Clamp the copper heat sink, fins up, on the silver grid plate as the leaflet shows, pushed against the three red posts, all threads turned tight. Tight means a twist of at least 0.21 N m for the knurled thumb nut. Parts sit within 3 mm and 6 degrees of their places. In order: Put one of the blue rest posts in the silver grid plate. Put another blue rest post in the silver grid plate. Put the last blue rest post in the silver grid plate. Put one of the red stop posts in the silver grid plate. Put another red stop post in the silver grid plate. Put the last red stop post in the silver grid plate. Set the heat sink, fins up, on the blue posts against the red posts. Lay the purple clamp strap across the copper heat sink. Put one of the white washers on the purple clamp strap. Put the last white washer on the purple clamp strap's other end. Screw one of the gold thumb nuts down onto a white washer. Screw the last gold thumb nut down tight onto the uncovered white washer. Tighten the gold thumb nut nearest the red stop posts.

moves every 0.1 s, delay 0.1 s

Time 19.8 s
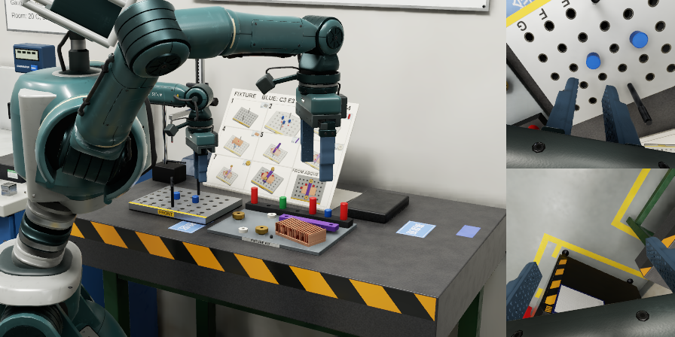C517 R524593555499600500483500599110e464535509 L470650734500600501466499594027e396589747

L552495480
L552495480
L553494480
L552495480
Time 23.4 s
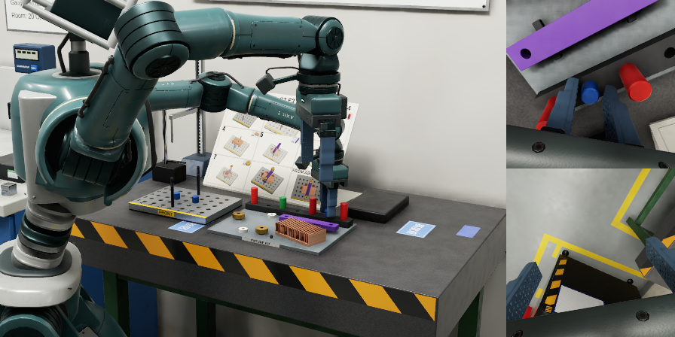C517 R524593555499600500483500599110e464535510 L547663702500600501467499594027e476589717

hold
hold
L500498500
L500486500
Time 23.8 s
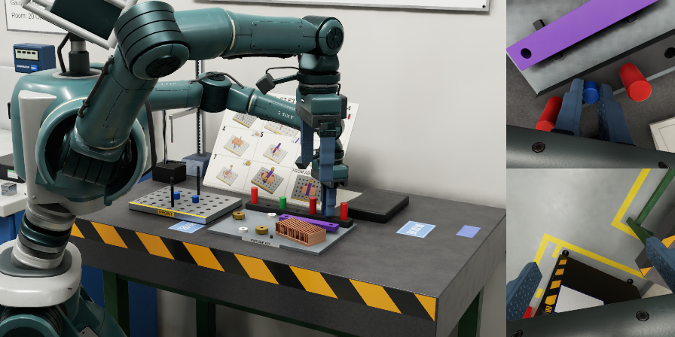C517 R524593555499600500483500599110e464535510 L547663702500600500467500594017e476589717

L499472500500499500500
L492460502500495500500
L482457505500491500500e482473519
L468463510500489500500
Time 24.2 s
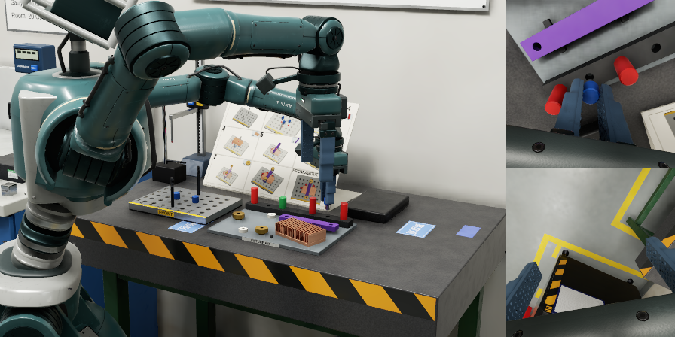C517 R524593555499600500483500599110e464535510 L546653702500600500464500593017e474584720

L457474512500487500500
L450486514500487501500
L447494515500487501500
L447501516500487501500
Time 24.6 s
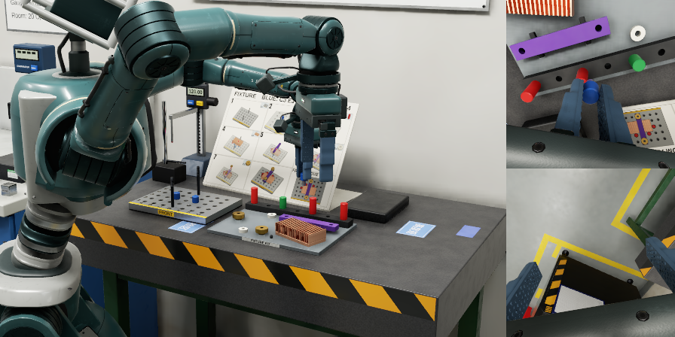C517 R524593555499600500483500599110e464535510 L530641707501600500448500585017e459576733

L447505515500486501500
L447507515500486501500
L448509515500487501500e451507516
L448510515500487501500
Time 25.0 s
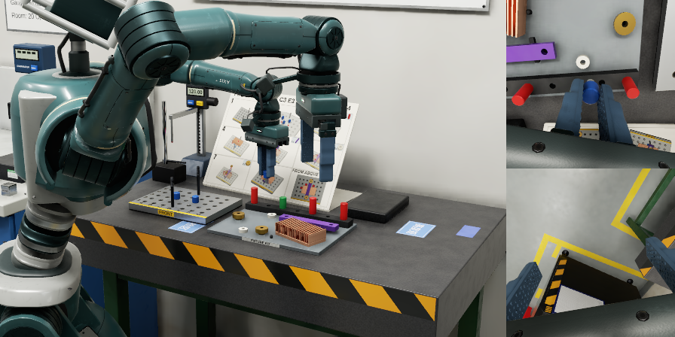C517 R524593555499600500483500599110e464535510 L507642714501600500432500573017e438578744

L449510515500487500500
L448511515500487500500
L448511515500487501500
L448511515500487501500
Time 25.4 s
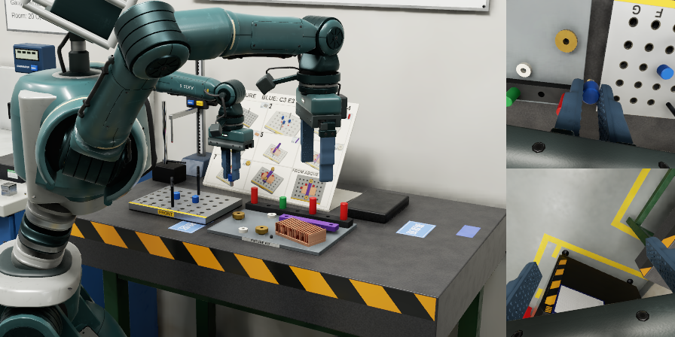C517 R524593555499600500483500599110e464535510 L485646721501600500419501558017e415584749

L450510514500487501500
L451512514500487500500
L454516514500488500500e448517480
L467520510500492501500e464514484
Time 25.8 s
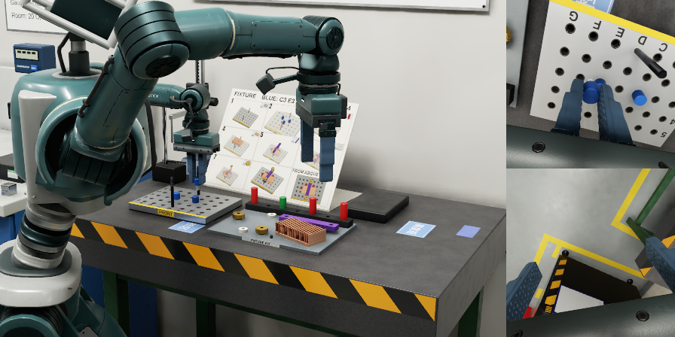C517 R524593555499600500483500599110e464535510 L463651728501600500409500542017e390592745

L482520505500496501500e483506491
L493513502
hold
hold
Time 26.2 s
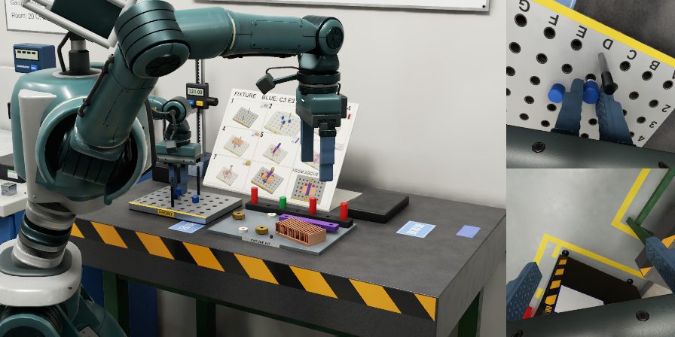C517 R524593555499600500483500599110e464535510 L453659731500600500406500534017e379595740

L500500500
hold
L500503500
L500505499
L501506499
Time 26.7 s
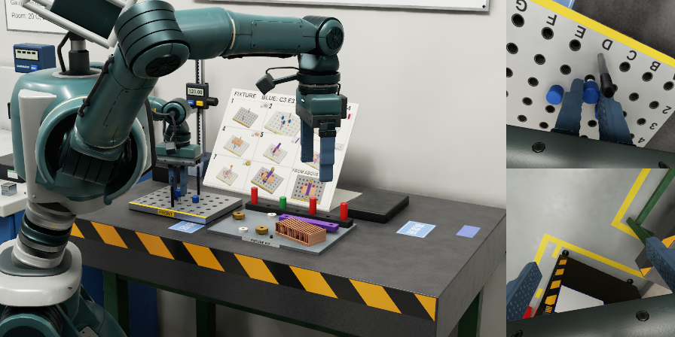C517 R524593555499600500483500599110e464535510 L453660731500600500406500534017e379595740

L501506500
L500507500
L499507500
L500507500
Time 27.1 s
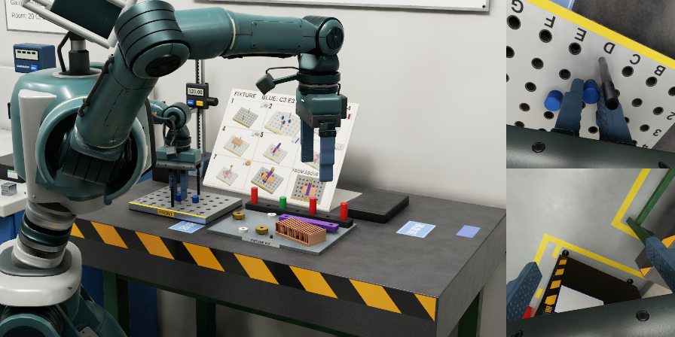C517 R524593555499600500483500599110e464535510 L453662731500600500406500534017e380595741

L500507500
L500505500
hold
hold
L500502500500500500510
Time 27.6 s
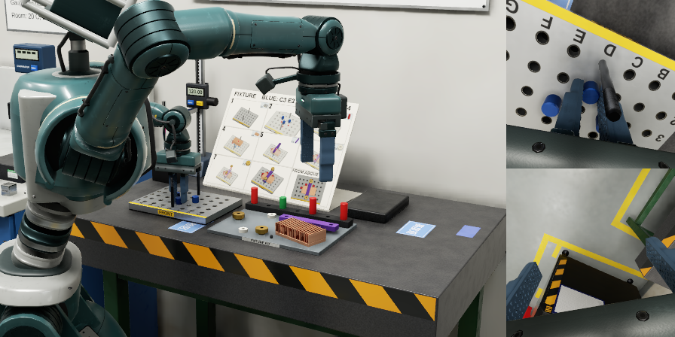C517 R524593555499600500483500599110e464535510 L453664731500600500406500534017e381594741

hold
hold
hold
L500497500
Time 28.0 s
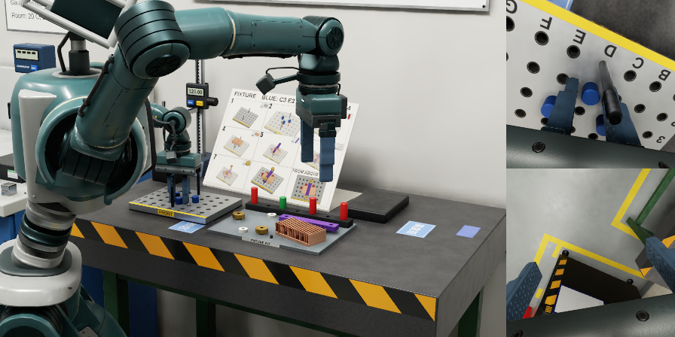C517 R524593555499600500483500599110e464535510 L453665731500600500406500534027e381594741

L502486500
L506474500
L521469500e518500508
L537471499
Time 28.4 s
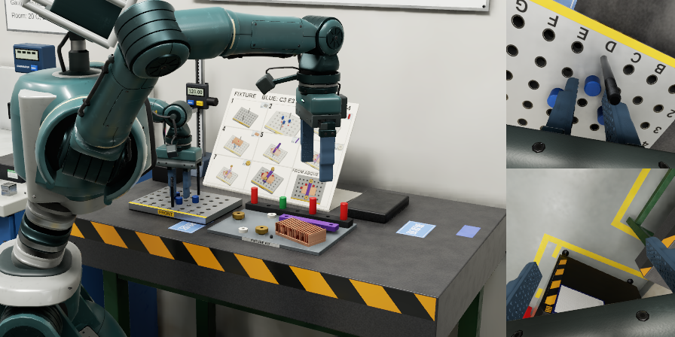C517 R524593555499600500483500599110e464535510 L454659731500600501406500534027e381594741

L548478500
L552485499
L555489499
L555492499500501500500
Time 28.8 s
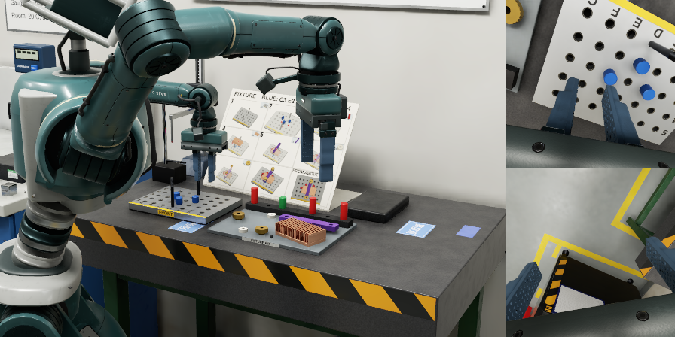C517 R524593555499600500483500599110e464535509 L473649730500600500406500534027e400588748

L555494499500501499500
L551497499
L538506499
L522515500
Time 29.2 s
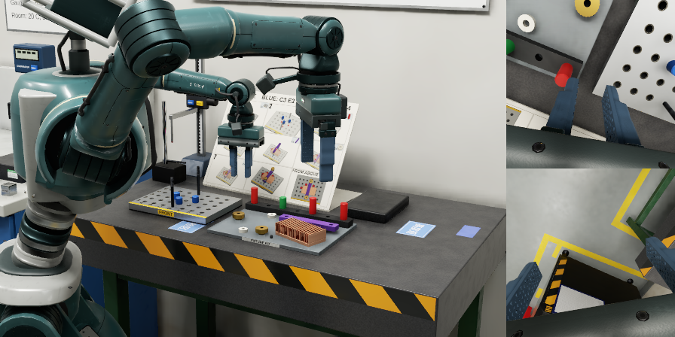C517 R524593555499600500483500599110e464535509 L496646729500600500406500535027e424581748

L509512501
hold
hold
hold
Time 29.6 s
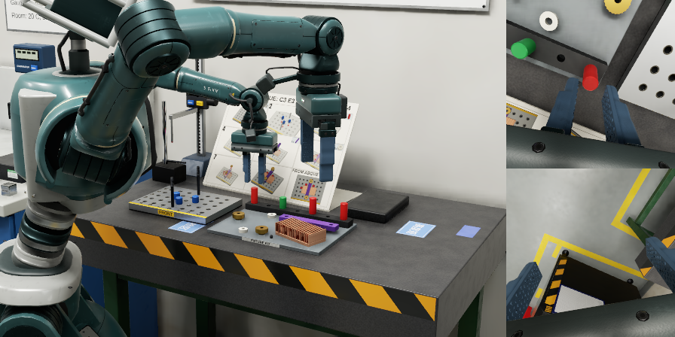C517 R524593555499600500483500599110e464535509 L502651729500600500406500535027e431581747

L500506500
L500512500499500500500
L500514500
L500513500
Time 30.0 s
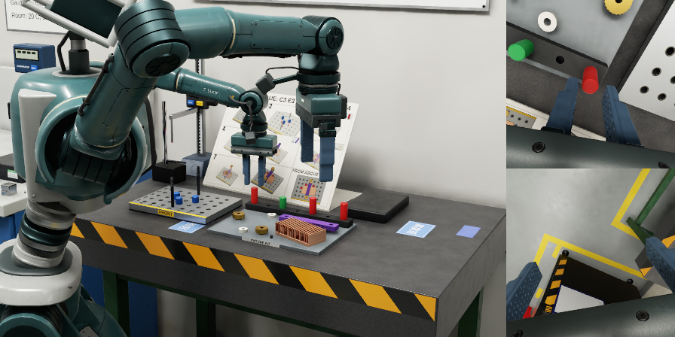C517 R524593555499600500483500599110e464535509 L502653729500600500406500535027e431582747

L500511500
L500508500
L500505500
L500502500
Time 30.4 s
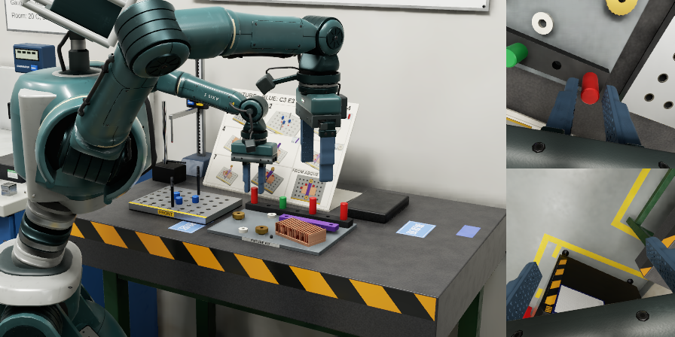C517 R524593555499600500483500599110e464535509 L502658729500600500406500535027e432583747

hold
hold
L500500500500500500473
hold
L500500500
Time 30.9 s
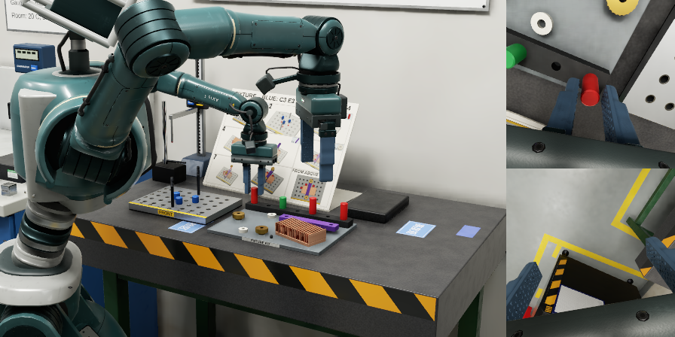C517 R524593555499600500483500599110e464535509 L502658729500600500406500535021e432583746

hold
hold
hold
L500493500
L500480500
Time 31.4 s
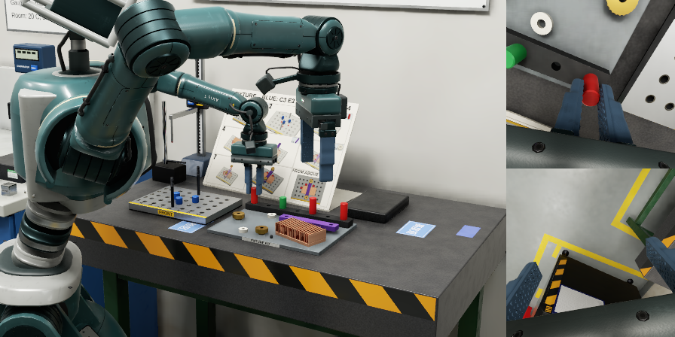C517 R524593555499600500483500599110e464535509 L502658729500600500406500535017e432583746

L491473497
L475474492
L461482491
L452491495
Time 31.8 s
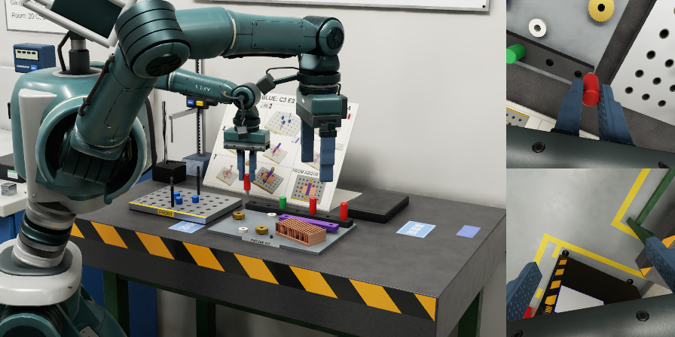C517 R524593555499600500483500599110e464535509 L496648727501600500406501535017e426582748

L449498502
L448502510500500501500
L451503517e446520490
L454502524e448522487
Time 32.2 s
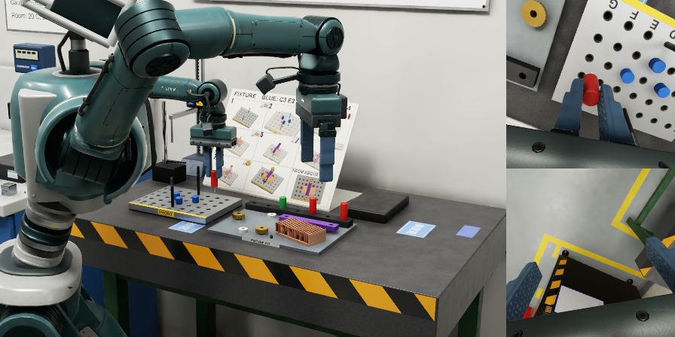C517 R524593555499600500483500599110e464535509 L474647730500600500406500535017e404587748

L459503530e454522484
L465506535
L474511532501499500500
L485516523
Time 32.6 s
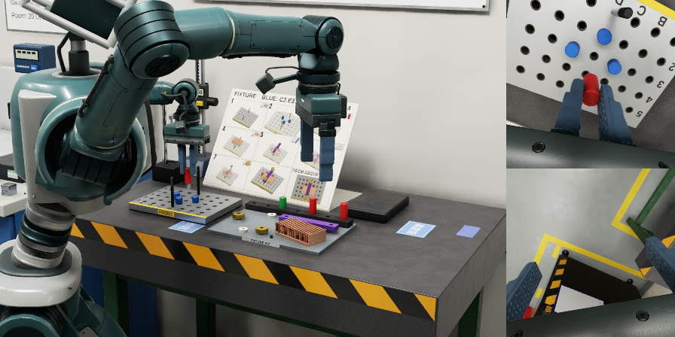C517 R524593555499600500483500599110e464535510 L457649743500600499406500535017e384596742

L494515512
L498508504
hold
hold
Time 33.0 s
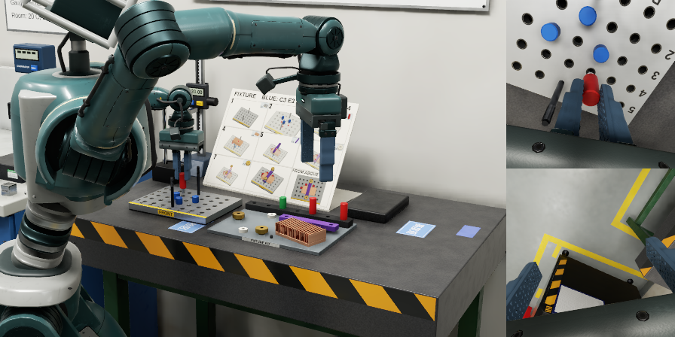C517 R524593555499600500483500599110e464535510 L455654747500600500406500534017e380596740

hold
hold
L501500500
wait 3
L500502499
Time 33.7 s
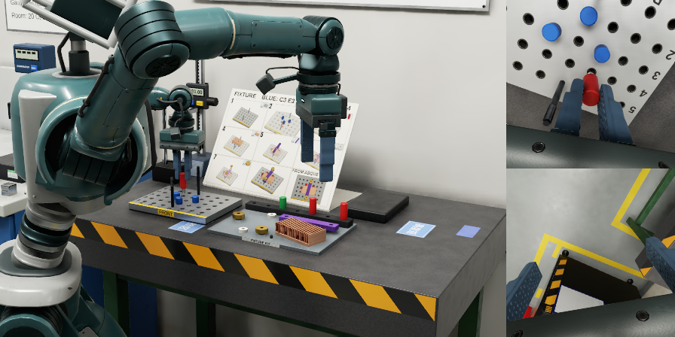C517 R524593555499600500483500599110e464535510 L455654747500600500406500534017e380596740

L500505499
L499506499
L499506500
L500507500
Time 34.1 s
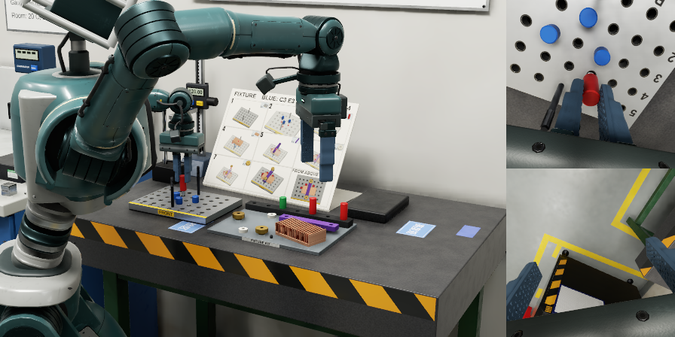C517 R524593555499600500483500599110e464535510 L455656747500600500406500534017e380596740

L500508500
L501508500
L501507500
L500505499
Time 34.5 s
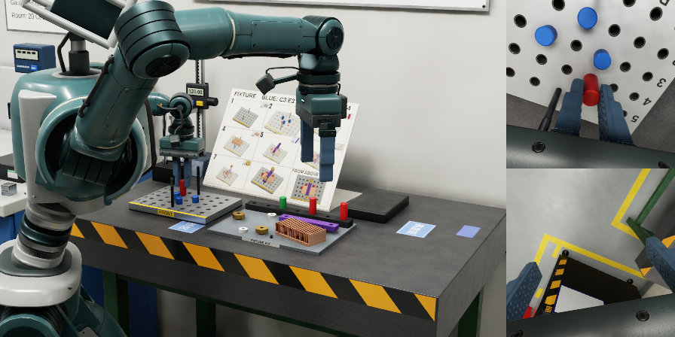C517 R524593555499600500483500599110e464535510 L455659747500600500406500534017e380596741

L500502499
hold
hold
L500502499499500500510
hold
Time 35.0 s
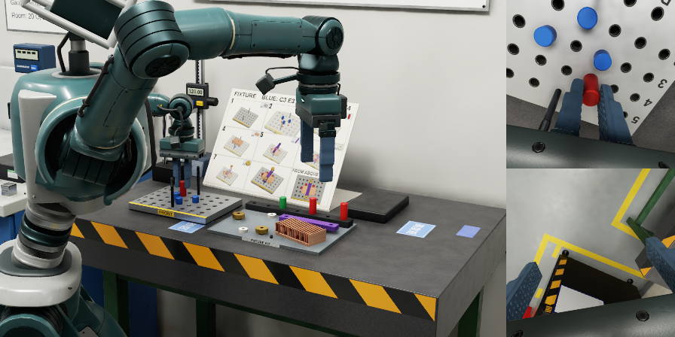C517 R524593555499600500483500599110e464535510 L455659747500600501406500534017e380595741

hold
hold
L501492500e499505499
L501480500
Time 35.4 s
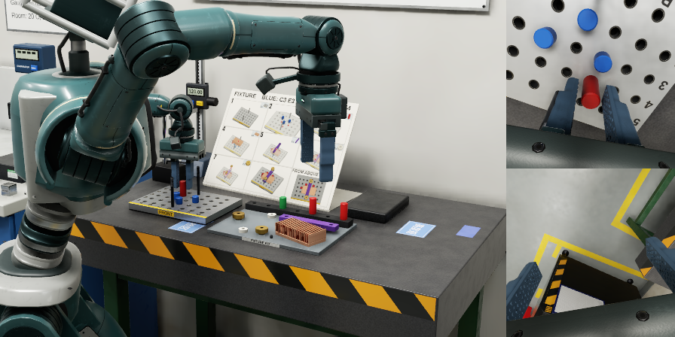C517 R524593555499600500483500599110e464535510 L455660747500600500406500534027e380595741

L509472496
L524471489500499500500
L538477483500498500500
L545486480500497501500
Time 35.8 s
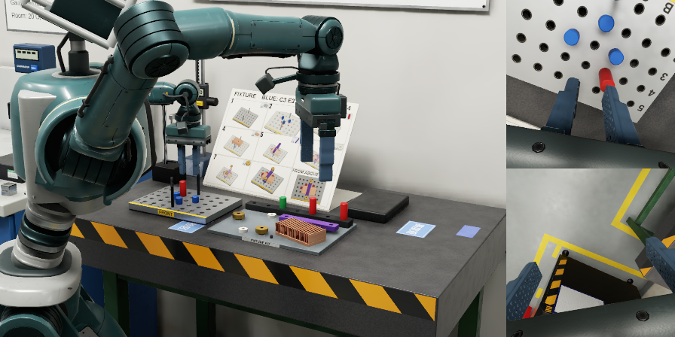C517 R524593555499600500483500599110e464535510 L464647743500600500406500533027e389593744

L548494478500497500500
L549498477500497500500
L549499477500497500500
L549500478499497500500
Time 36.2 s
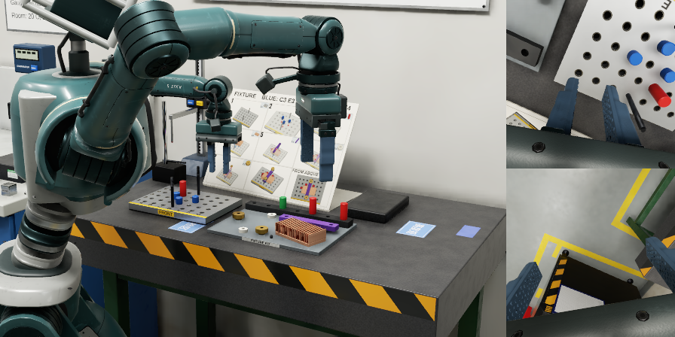C517 R524593555499600500483500599110e464535510 L482645734499600500404499529027e406587748

L549500478499497500500e553483497
L549499478500498499500e553482492
L549499478500498499500
L549499478500497499500
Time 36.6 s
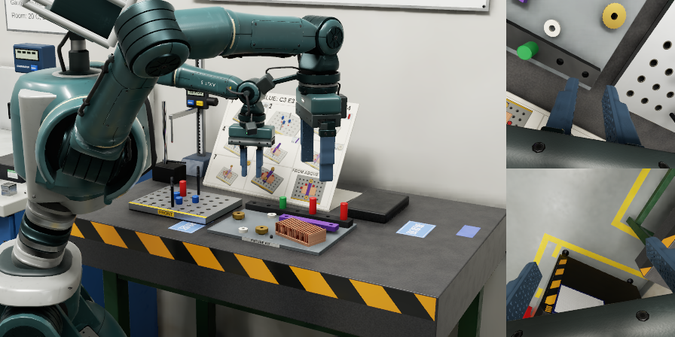C517 R524593555499600500483500599110e464535510 L503645724500600500403500525027e430579747

L549499478500497500500
L549499478500497500500
L549500478
L547503479500498499500
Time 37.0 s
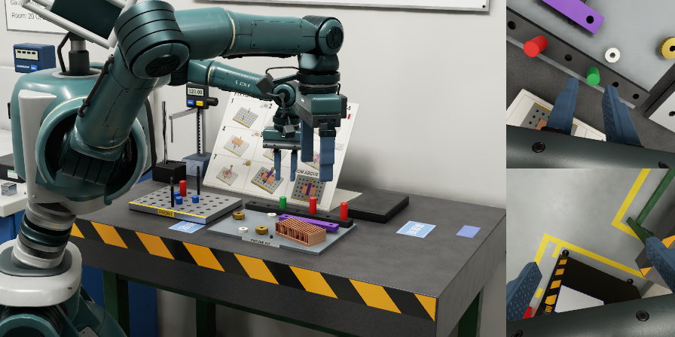C517 R524593555499600500483500599110e464535510 L524645714499600500402499521027e452577738

L538509483500498499500
L525516489
L512515495
L504508499
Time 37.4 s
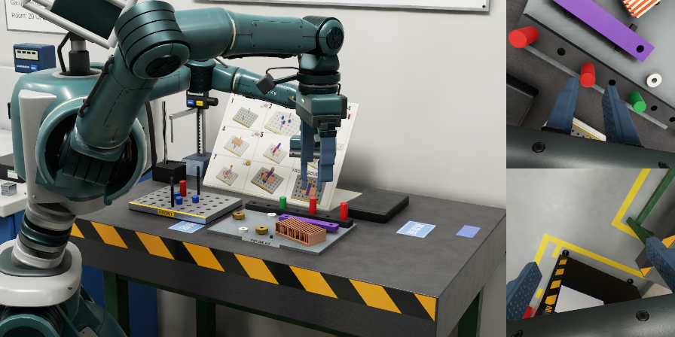C517 R524593555499600500483500599110e464535510 L538650707499600500402499519027e467579727

hold
hold
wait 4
L499500501
hold
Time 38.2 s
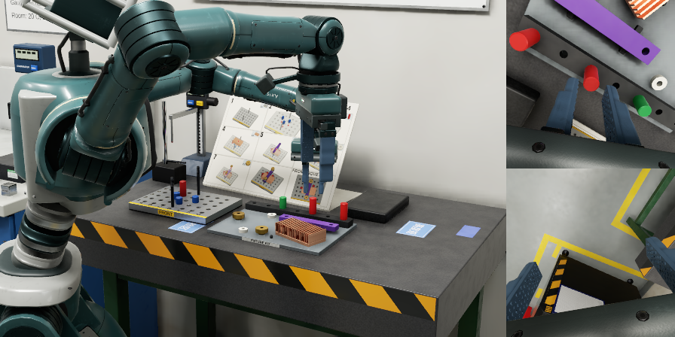C517 R524593555499600500483500599110e464535510 L539651707500600500402500519027e468580726

L500500500
hold
L500503500500499500500
L500509500
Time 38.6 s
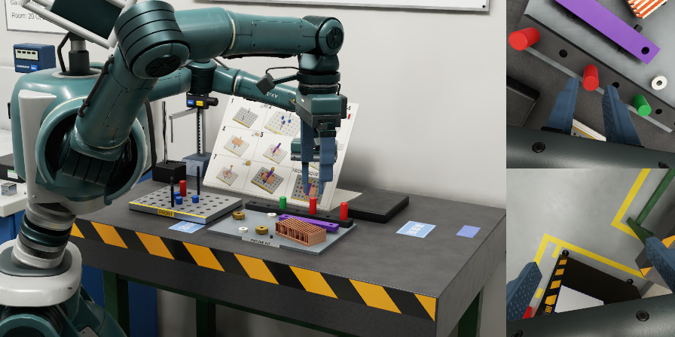C517 R524593555499600500483500599110e464535510 L539651708500600500402500519027e467580727

L500513500
L500513499
L500511500
L500509500e502500498
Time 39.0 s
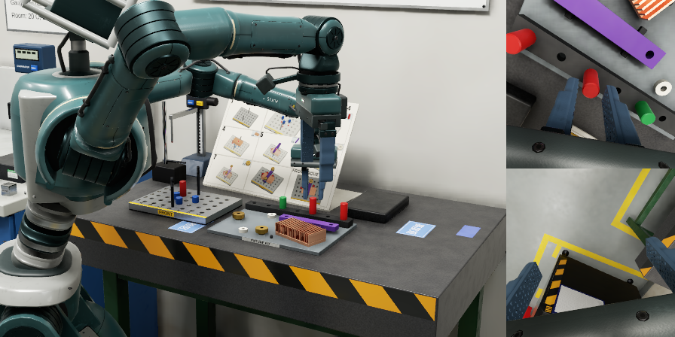C517 R524593555499600500483500599110e464535510 L539655707500600500402500518027e468582726

L500506500
L500502500
hold
hold
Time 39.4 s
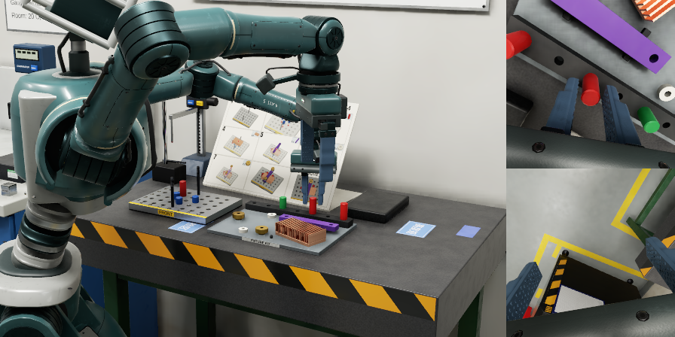C517 R524593555499600500483500599110e464535510 L539658707500600500402500518027e468583726

hold
L500500500500500500473
hold
hold
hold
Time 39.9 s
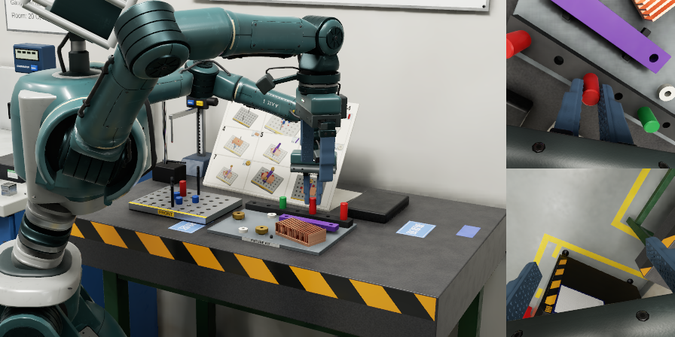C517 R524593555499600500483500599110e464535510 L539658707500600500402500518017e468583726

L500493500
L500480500
L493469503
L480466509
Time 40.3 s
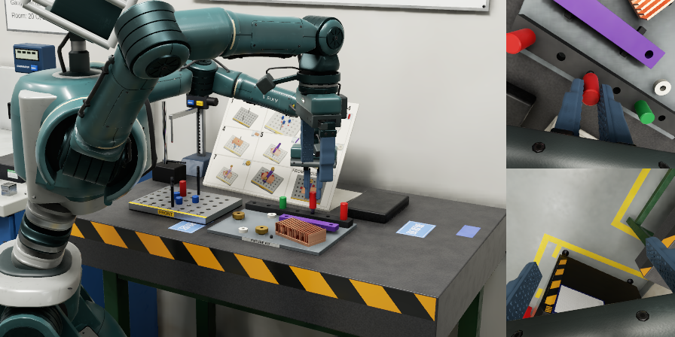C517 R524593555499600500483500599110e464535510 L538652708500600500402500518017e468581726

L466473515
L456484519
L451494521
L450499521
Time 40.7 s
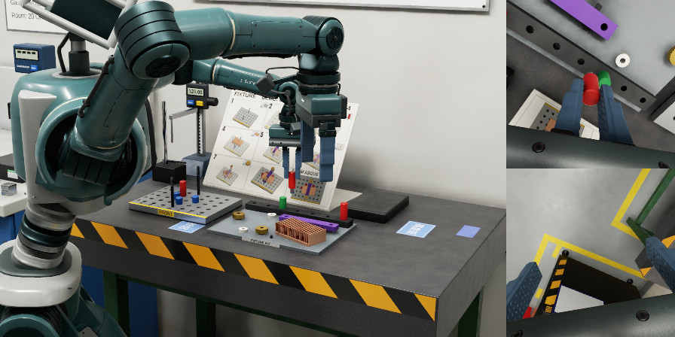C517 R524593555499600500483500599110e464535510 L523643715501600500402501518017e455576736

L450501521500499501500
L451502522
L451502522
L451501521
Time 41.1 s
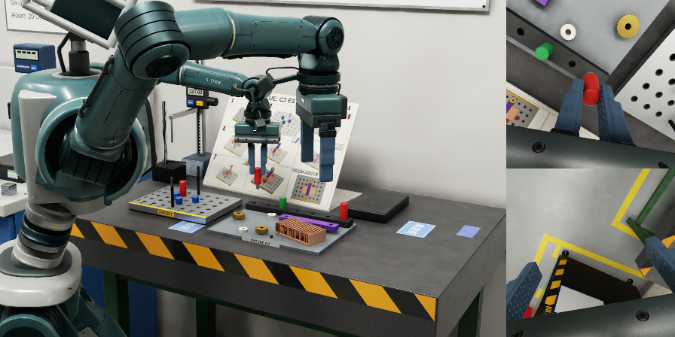C517 R524593555499600500483500599110e464535510 L502643724500600500401500517017e433579746

L450501521
L451503521
L452507521
L454513520
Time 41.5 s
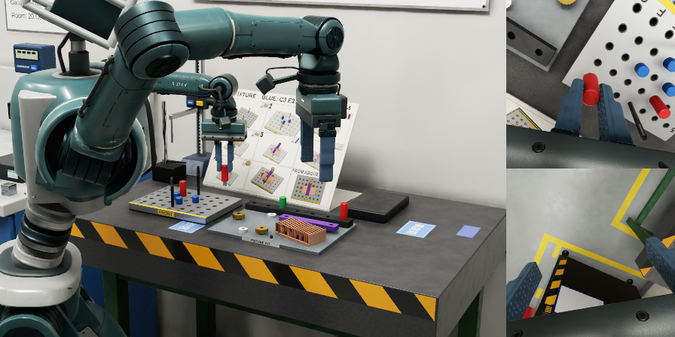C517 R524593555499600500483500599110e464535510 L481644734500600500402500517017e410585749

L464519516e463516491
L479523509e479511494
L492519504
hold
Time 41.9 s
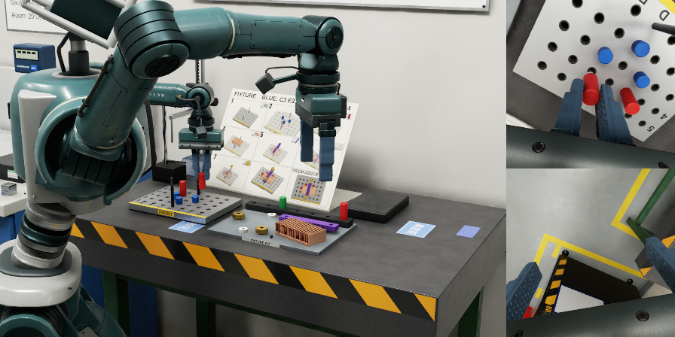C517 R524593555499600500483500599110e464535510 L468652740500600500402500517017e393592746

L499502500
L500500500
hold
L501501500
L501502500
